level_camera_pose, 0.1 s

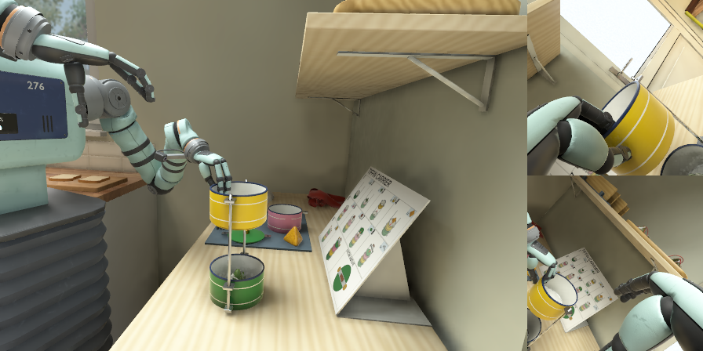R -221 -8 451, 38 91 19, 81 -42 40, 81, tips 13 -10 103, 20 89 104, 5 90 105. L -91 169 658, 34 91 -25, -72 42 55, 0, tips 13 -33 104, 21 -44 105, 6 -44 105. Base. Camera 1259, 1 19 98, 100 -4 0
R445498363538591519581458540081t500500500i500500500m500500500 L477542414534591475428542555000t500500500i500500500m500500500 B500500500

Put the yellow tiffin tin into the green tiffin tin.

L477547415534590475428543555000t502487495i498505498m499508495
